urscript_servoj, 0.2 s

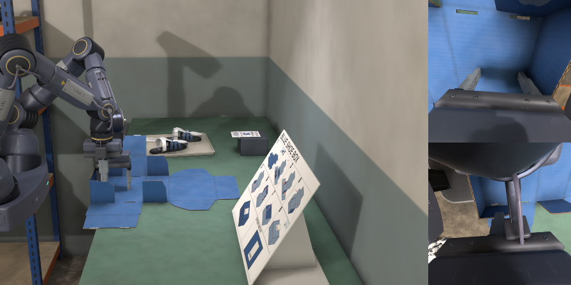R joints -8 28 14 112 -32 54 -46, 400 -114 890, 0 0 -100, 100 -2 0, 0. L joints -12 51 24 102 -48 52 -24, 416 -5 815, 0 0 -100, -100 2 0, 85. Torso joints 460. Base. Camera 641 -1709 1517, 6 95 -31, 100 -6 0
servoj([-0.1396, 0.4842, 0.2414, 1.9482, -0.5564, 0.9376, -0.8083]) # right
rq_move(255) # right
servoj([-0.2148, 0.8931, 0.4139, 1.7729, -0.8312, 0.9103, -0.4218]) # left
rq_move(58) # left
set_torso([0.460])
set_base([0.000, 0.000, 0.0000])

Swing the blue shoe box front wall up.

servoj([-0.1397, 0.4840, 0.2399, 1.9510, -0.5589, 0.9320, -0.8051]) # right
servoj([-0.2148, 0.8861, 0.4170, 1.7733, -0.8263, 0.9187, -0.4282]) # left
set_base([0.000, 0.000, -0.0001])
